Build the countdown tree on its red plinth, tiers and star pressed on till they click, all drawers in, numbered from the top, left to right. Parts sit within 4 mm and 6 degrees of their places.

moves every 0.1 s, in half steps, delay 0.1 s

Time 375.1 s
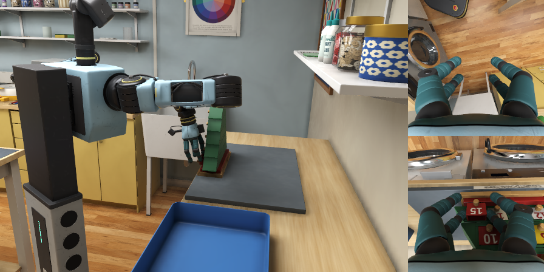C517 R496612548524597495522499598048t518468631i519532631m481527633r481474633e517537486 L369581640500600500409500542050t519533631i519467631m481467631r481533631e305550608

Rt500498500i500502500
Rt500501500r500497500
Rt500502500i500499500m500506499r500492499
Rm500504499r500494499
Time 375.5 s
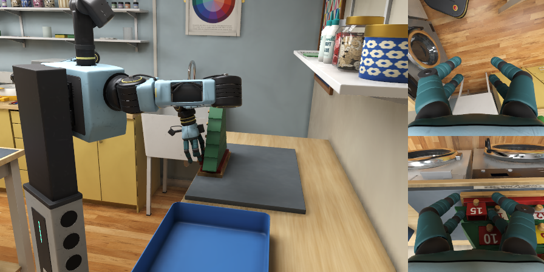C517 R496612548525597495522499598052t518466631i519535631m481531632r481471632e517537486 L369581640500600500409500542050t519533631i519467631m481467631r481533631e305550608

R494500498i500499500r500496499
R484500502m500500499r500500499
R470502502
R454504501
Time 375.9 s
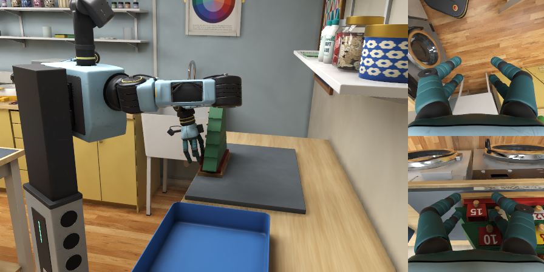C517 R494612548525597495522499598051t518467631i519534631m481534631r481466631e517537486 L369581640500600500409500542050t519533631i519467631m481467631r481533631e305550608

R450512488499498497500
R458524469499498494500
R473530458497498493500
R493526457497498493500
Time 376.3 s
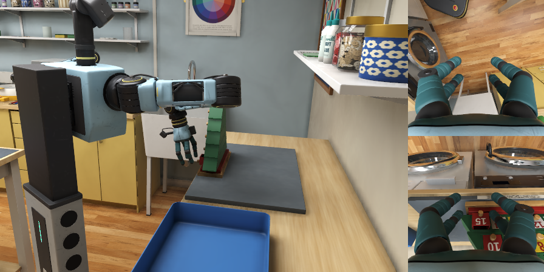C517 R487614546527596495521499598051t518467631i519534631m481533631r481467631e517538491 L369581640500600500409500542050t519533631i519467631m481467631r481533631e305550608

R509518465
R524508475
R530502484
R529498488
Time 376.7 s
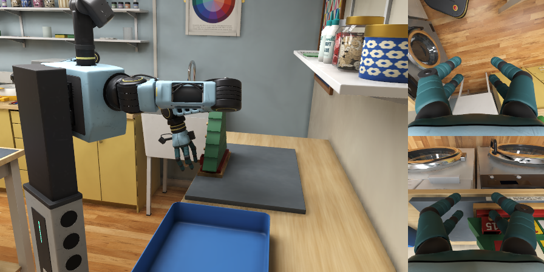C517 R489617541529596494520500598051t518467631i519534631m481533631r481467631e517540488 L369581640500600500409500542050t519533631i519467631m481467631r481533631e305550608

R524498492
hold
R509500497
hold
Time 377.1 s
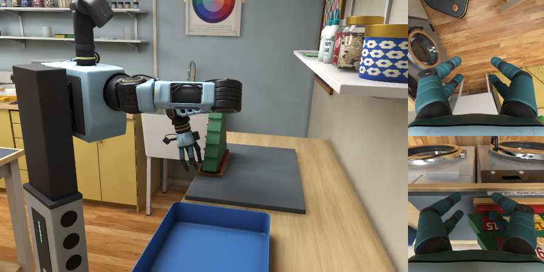C517 R492617540529596494520500598051t518467631i519534631m481533631r481467631e517540483 L369581640500600500409500542050t519533631i519467631m481467631r481533631e305550608

hold
hold
R493500500t500494500i500505500m500506500r500494500e498508506 Le504512505
R483498503t500482500i500517500m500520500r500482500e501506517
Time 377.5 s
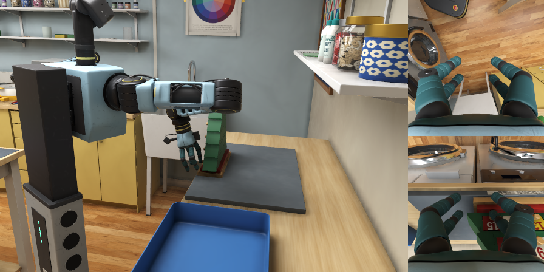C517 R493617540529596494520500598051t518467631i519534631m481534631r481467631e517540483 L369581640500600500409500542050t519533631i519467631m481467631r481533631e305550608

R470492516501498496500t500481500i500519500m500524499r500481500e503504543
R462480532499494490500m500516500
R458466559498486482500m500506499
R461452580495480475500
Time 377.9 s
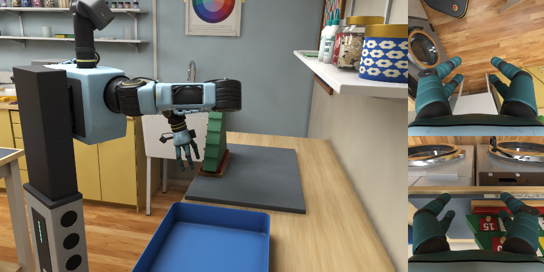C517 R488615543532595494519500598087t518448631i519551632m481554631r481449631e517541488 L370581640499600500409500542050t519533631i519467631m481467631r481533631e305552609

R471444594496476471500m500499500
R478442594497476469500
R487452578499480473500
R492464555502484479500
